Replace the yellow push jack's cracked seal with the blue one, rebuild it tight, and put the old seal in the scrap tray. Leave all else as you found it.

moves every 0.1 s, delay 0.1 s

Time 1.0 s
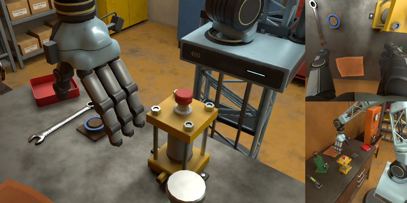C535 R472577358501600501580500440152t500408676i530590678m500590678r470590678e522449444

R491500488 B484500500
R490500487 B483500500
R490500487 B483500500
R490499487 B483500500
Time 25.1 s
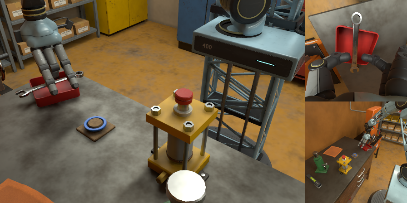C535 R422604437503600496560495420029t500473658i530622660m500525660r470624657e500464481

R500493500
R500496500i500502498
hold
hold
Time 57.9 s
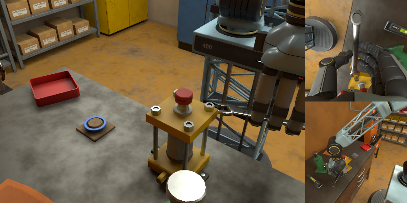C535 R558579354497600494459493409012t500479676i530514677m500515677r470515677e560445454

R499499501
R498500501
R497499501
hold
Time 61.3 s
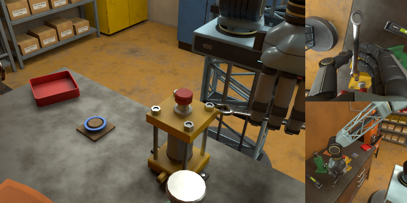C535 R557579354497600494459493409012t500479676i530514677m500515677r470515677e560445455

R493499502
R495500502
R495500502i500489496m500493498r500488496
R495500501
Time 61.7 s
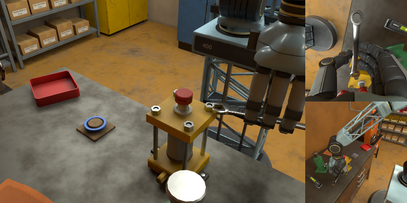C535 R555578355497600494459493409012t500479676i530514677m500515677r470515677e560444455

R495499501
hold
hold
hold
R496499501
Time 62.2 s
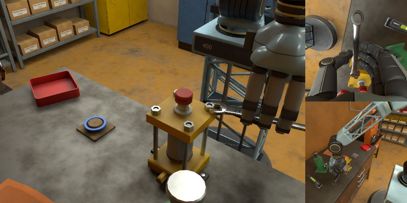C535 R554578355497600494459493409012t500480676i530514677m500515677r470516678e559444455

R492499501
R490500502
R491500502500499500500
R497500506500496500500
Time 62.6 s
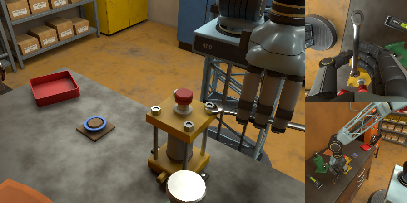C535 R551578355497600494459493409012t500480676i530514677m500515677r470515678e559444455

R501499510500492501500
R502499514500487501500
R502500516500483500500t500520491i500486494m500490496r500487494
R501500518500479500500
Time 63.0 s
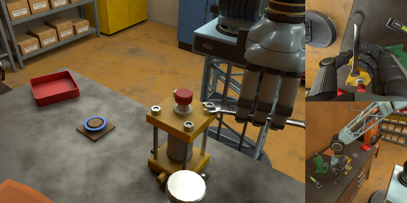C535 R551578358498600493469493405012t500481675i530516678m500516678r470516678e560444458

R500500520501477500500
R498500521501476501500
R496499521501474500500
R494499522500473500500
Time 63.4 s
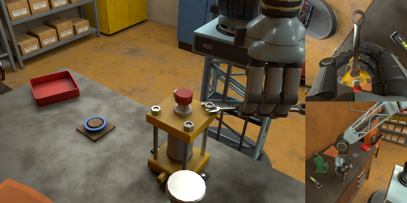C535 R552579365500600493499493400012t500481675i530516678m500516678r470516678e561442464

R493500520500474500500
R494499513500483501500
hold
hold
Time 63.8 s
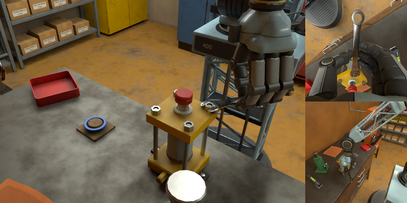C535 R551578372502600493532493405012t500480675i530515678m500516678r470516678e563441469

hold
R500499498500502500500
R502499498500504500500
R506500501
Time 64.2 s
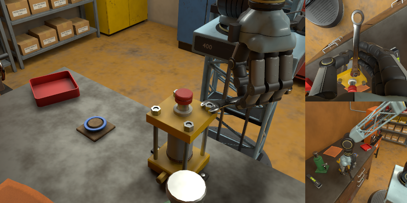C535 R551578372502600493532493405012t500480675i530515678m500516677r470516678e563441469

R510499505
R513498508
R513497509
R507494510500498500500
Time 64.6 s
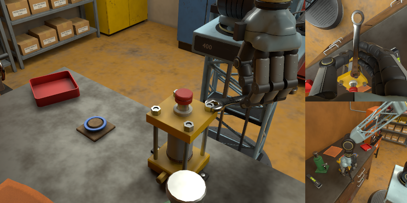C535 R554578374502600493529493405012t500480675i530515678m500516677r470516678e565440471

R498491510500496500500
R488489516500493500500
R481491524501490500500
R475494532500488500500
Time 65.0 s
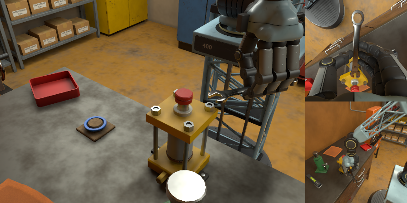C535 R554575378502600493534493406012t500480675i530515678m500516677r470516678e569439476

R472499535500487500500
R473504533501488500500
R477508528501489500500
R484510520501491501500
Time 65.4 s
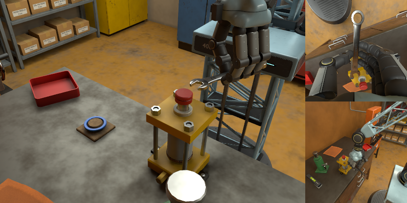C535 R544574392504600493550492414012t500480675i530515678m500516677r470516678e575438484

R490510512500494501500
R493507503500497501500
R494502498
R495499496
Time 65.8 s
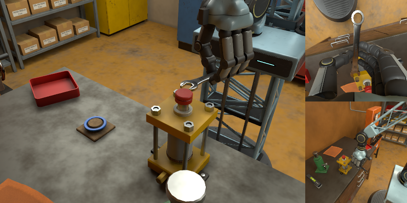C535 R539579397504600494558493419012t500480675i530515678m500516677r470516678e574438484

R497499497
R498500498
hold
hold
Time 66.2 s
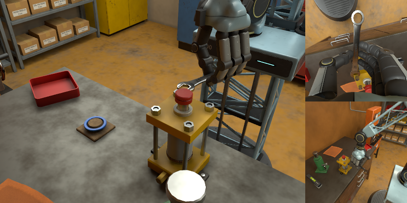C535 R537578396504600494558493419012t500480675i530515678m500516677r470516678e573438483

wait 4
R498500498500499500500
R497500496500498500500
R496500496
R497499497
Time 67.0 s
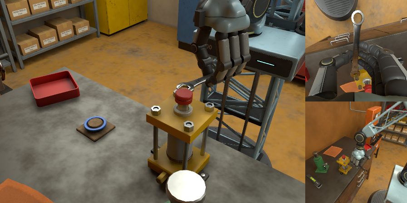C535 R536579395504600494559493420012t500480675i530515678m500516677r470516678e572438482

R496499497
R496499496
hold
hold
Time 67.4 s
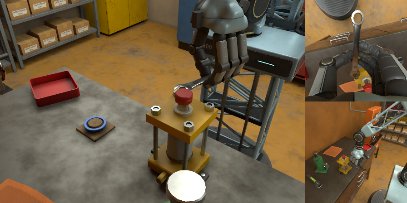C535 R535579394504600494559493420012t500480675i530515678m500516677r470516678e570438481

hold
hold
R497500496
R495500493
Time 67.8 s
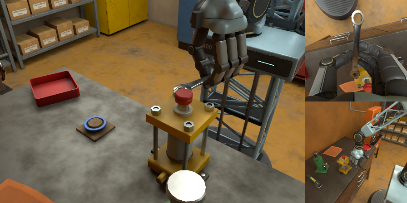C535 R535579393504600494559493420012t500480675i530515678m500516677r470516678e570438481

R494500492
R495499495500499500500
R494498501500496500500
R492499506500492500500
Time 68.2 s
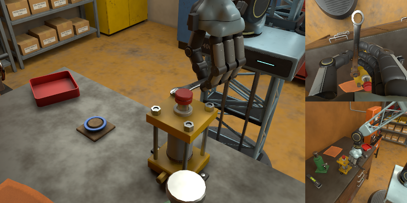C535 R533579391504600494560493420012t500480675i530515678m500516677r470516678e567439479

R490500509500487500500
R488500510500483500500
R486500511500480500500
R484499510500478501500
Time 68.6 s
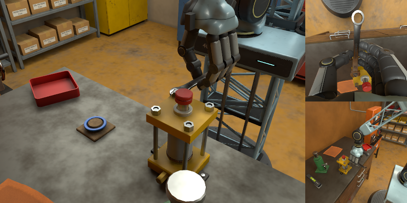C535 R530579393505600495572493431012t500481675i530515678m500516678r470516678e567439479

R482499510500476501500
R480499509500474501500
R479500507501473500500
R480500505501474500500
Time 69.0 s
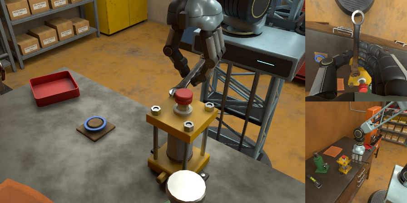C535 R523578398506600497591493459012t500481675i530515678m500516677r470516678e566439479

R487500502500483500500
R494499501
R499499500500499501500
hold
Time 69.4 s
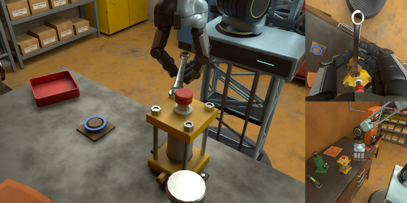C535 R518578399507600499598492482012t500481675i530515678m500516677r470516677e563439478

hold
R501500501500502500500
R503500502500504500500
R503500507500504500500
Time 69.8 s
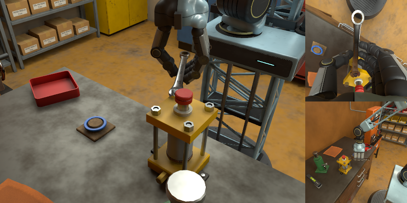C535 R518579399507600499598493481012t500481675i530515678m500516677r470516677e563439478

R501499511
R499498516
R499497516
R497494510500498500500
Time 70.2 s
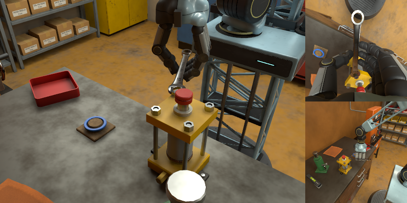C535 R519578403507600499597493478012t500481675i530515678m500516677r470516677e566439480

R492490500500495500500
R483489492500492500500
R476491487500490500500
R468495483500488500500
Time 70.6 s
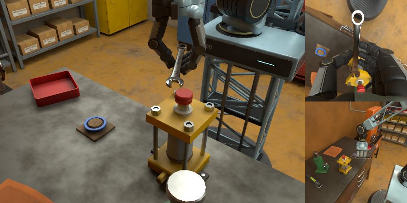C535 R515575404507600499598493484012t500481675i530515678m500516677r470516677e566439481

R464499481501487500500e464506483
R465504482501488500500
R471508485500489500500
R481510489499491501500
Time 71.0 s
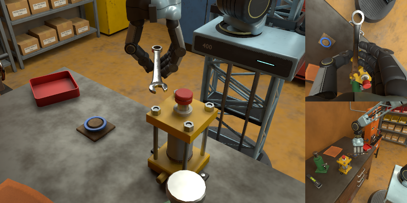C535 R502575397508600501600492501012t500480675i530515678m500516677r470516677e553441475

R489510493499494501500
R496506495
R500502494
R501499494
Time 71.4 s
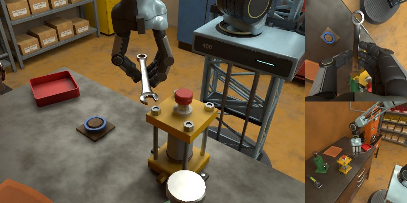C535 R496578394508600501599492510012t500480675i530515678m500516677r470516677e546443471

R501499495
hold
hold
hold
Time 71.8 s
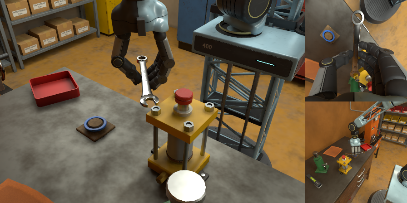C535 R496578391507600501599493510012t500481675i530515678m500516677r470516677e545444470

hold
R500500499t500519492i500487495m500489496
hold
hold
hold
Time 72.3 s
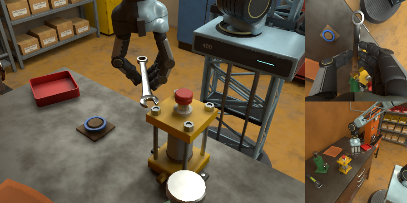C535 R496579391507600501599493510012t500480675i530515678m500516677r470516677e545444470

R502499497500499500500
R504499493
R504500492
R502500494
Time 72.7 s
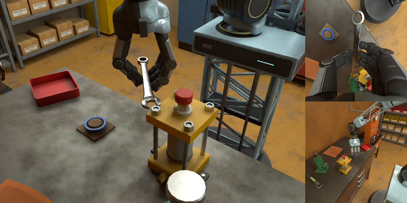C535 R497578389507600501599493511012t500480675i530515678m500516677r470516677e545444469

R501500496
R501499495
hold
hold
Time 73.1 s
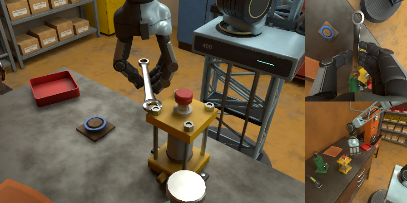C535 R498578387507600501599493511012t500480675i530515678m500516677r470516677e544444468

hold
R502500496
R504500492
R504499491
R502499493
